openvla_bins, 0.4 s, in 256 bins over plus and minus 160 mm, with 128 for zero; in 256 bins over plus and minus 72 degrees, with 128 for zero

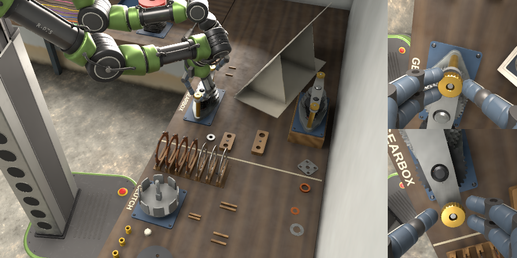R 14 -123 1383, 3 70 71, 86 35 -38, 30, tips 0 -24 146, 12 23 147, -12 23 147. L 70 -234 1491, -5 69 72, 98 18 -10, 19, tips 0 18 145, 12 -18 146, -12 -18 146. Base. Camera 1863, -1 -69 -72

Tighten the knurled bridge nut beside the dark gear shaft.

128 128 128 128 129 129 41 128 132 128 128 124 128 128 123 128 127 128 128 128 130 127 9 128 129 129 128 128 128 128 129 127 128 128 128
